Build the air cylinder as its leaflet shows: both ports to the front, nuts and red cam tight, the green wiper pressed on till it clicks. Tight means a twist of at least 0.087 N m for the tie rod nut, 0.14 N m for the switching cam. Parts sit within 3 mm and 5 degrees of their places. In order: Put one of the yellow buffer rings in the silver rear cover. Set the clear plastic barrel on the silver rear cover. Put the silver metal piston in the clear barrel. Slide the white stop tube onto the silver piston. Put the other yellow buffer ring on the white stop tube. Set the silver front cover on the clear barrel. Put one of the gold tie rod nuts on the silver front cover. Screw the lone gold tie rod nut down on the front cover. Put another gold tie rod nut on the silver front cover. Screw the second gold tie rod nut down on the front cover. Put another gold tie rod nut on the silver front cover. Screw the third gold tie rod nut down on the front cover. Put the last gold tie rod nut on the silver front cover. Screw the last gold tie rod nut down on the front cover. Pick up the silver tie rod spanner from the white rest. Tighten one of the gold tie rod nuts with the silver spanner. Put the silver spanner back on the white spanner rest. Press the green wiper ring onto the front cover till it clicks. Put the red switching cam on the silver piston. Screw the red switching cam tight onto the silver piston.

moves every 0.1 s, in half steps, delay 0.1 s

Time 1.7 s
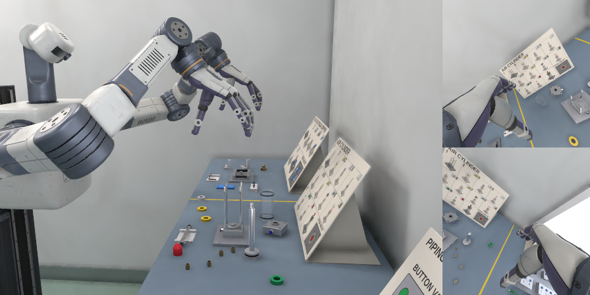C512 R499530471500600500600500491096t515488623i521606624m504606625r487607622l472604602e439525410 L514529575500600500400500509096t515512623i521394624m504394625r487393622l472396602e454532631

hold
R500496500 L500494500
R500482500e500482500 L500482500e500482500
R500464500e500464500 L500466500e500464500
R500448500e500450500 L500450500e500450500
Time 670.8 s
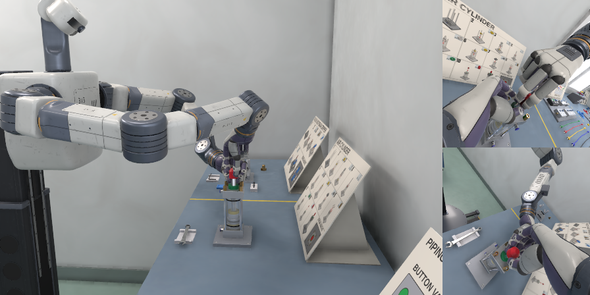C512 R507571535500600500471500596023t515527624i524565626m507565626r490540566l479539559e458531460 L507579538490531405401500511002t517465624i517441625m507455562r490457556l478458551e458533654

Rt500501500m500498499
Rt501507498i499496499m500495498r500500499l500500499
Rt501514496i499493498m499492497r500500497l500500497
Rt502516495i499492497m499491496
Rt501517495i499491497m499490496r500500497l501500497
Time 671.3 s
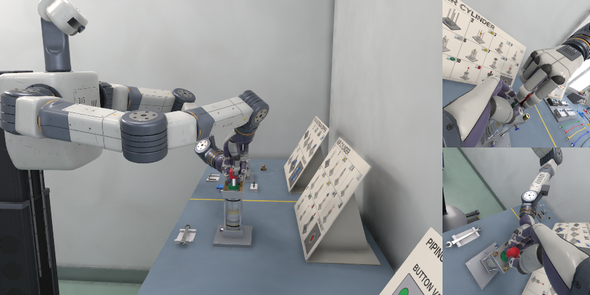C512 R507571536500600500471500596018t515529624i524562625m506564625r490540563l479539557e458532460 L507579538490531405401500511002t517465624i517441625m507455562r490457556l478458551e458533654

R500498500500506500500r500500497
R500498500500520500500r500500497l500501498
R501500497500542500500r500500497l500500498
R501500497499574498500
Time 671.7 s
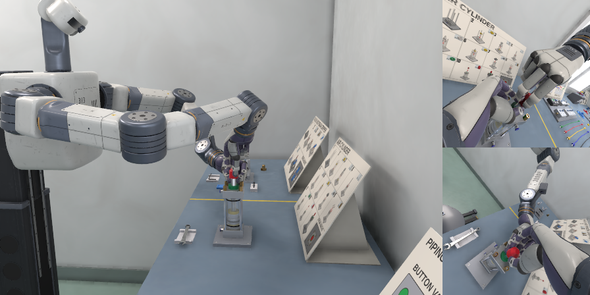C512 R507571536500600500483500598018t514529624i524561625m506563625r490540560l479540554e456532457 L507579538489531405401500511002t517465624i517441625m507455562r490457556l478458551e458533654

R499500498499598498500t502515496i498493498m500492497r500501497l500501498e467478433
R499498498499606498500t502514496l500501498
R499500498502600499500i498493498
R499500498502596499500t502513496r499501499l500501499
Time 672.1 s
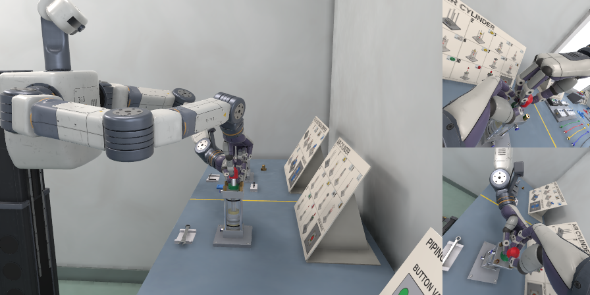C512 R507571536500600499544501590018t514530624i524562625m506563625r491541557l479541552e451527447 L507579538489531405401500511002t517465624i517441625m507455562r490457556l478458551e458532654

R498500497502596499500m500492497e497484495
R499500498499600498500i499493498r500502499
R499500498499606498500t502512497
R499500498497612499500e531488551
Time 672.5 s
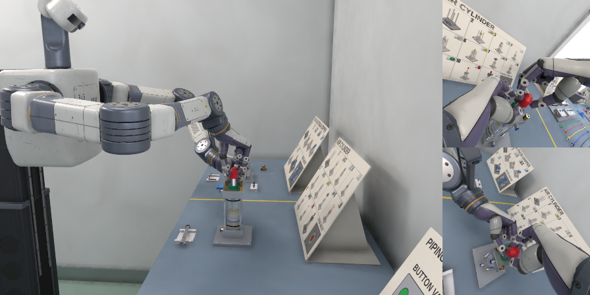C512 R507571536500600500590500544018t515530624i524562626m506564626r490542556l478542551e452525448 L507579538489531405401500511002t517465624i517441625m507455562r490457556l478458551e458532654

R499500498498618501500
R499500498497616499500
R498498497497594499500
R498500497497564499500
